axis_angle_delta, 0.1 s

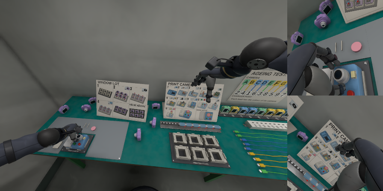R 450 -308 387, 0 0 -100, 100 0 0, 96, tips 15 -12 123, 21 106 124, 4 106 125, -13 107 122, -28 104 102. L 469 366 76, 0 0 -100, -98 -20 0, 38, tips 15 -21 124, 24 -73 126, 6 -73 125, -10 -40 66, -21 -39 59. Base. Camera 134 -9 658, 76 -8 -65, -11 -99 0

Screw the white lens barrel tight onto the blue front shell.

right position: 0.0 0.0 0.0
left position: 0.1 -0.1 0.0; rotation: 0.01 0.00 1.00 25.3; gripper: 3.8; thumb: 0.0 0.0 0.0; index: 0.0 0.0 0.0; middle: -0.1 0.0 0.0; ring: 0.0 0.0 0.0; little: 0.0 -0.1 0.0
base: 0.0 0.0 0.0
